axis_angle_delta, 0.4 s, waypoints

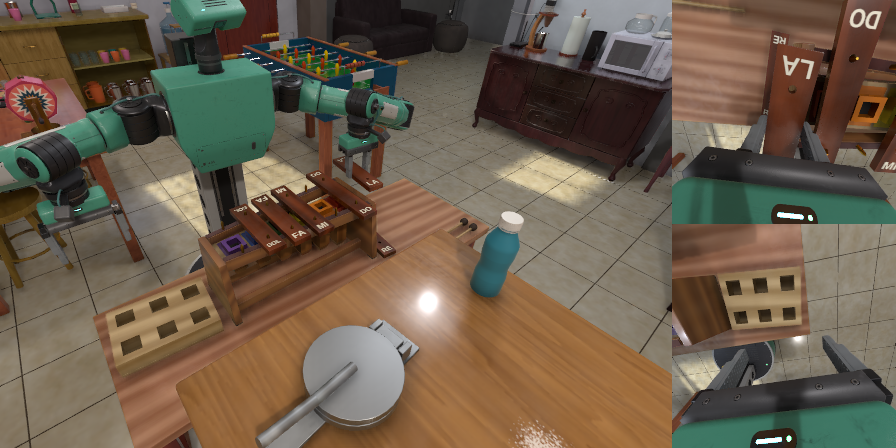R 488 -431 280, 0 0 -100, 9 -100 0, 110. L 481 263 248, 0 0 -100, -1 -100 0, 48. Base. Camera 1243 -332 800, -65 44 -62, 55 83 2

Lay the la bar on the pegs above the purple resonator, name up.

right position: 0.0 -0.1 0.0; rotation: 0.95 -0.30 0.01 0.1; gripper: 11.0
left position: 1.8 -14.4 1.9; rotation: -0.16 -0.01 0.99 1.8; gripper: 3.9
base: 0.0 0.0 0.0
